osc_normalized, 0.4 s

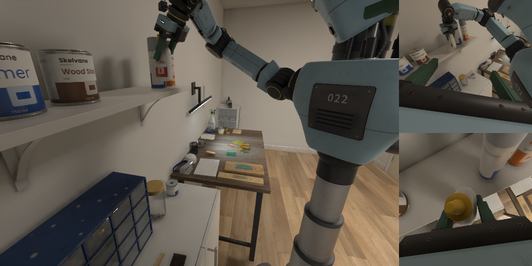R 437 -422 750, 28 -45 -84, -85 -53 0, 43. L 275 68 826, 10 -97 -22, -90 1 -43, 110. Camera 656 234 708, -46 -82 -34, -87 49 -1

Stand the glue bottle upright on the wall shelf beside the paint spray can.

[0.252, -0.327, -0.091, -0.002, -0.002, -0.057, 0.40, 0.000, 0.000, 0.000, 0.000, 0.000, 0.000, -1.00]
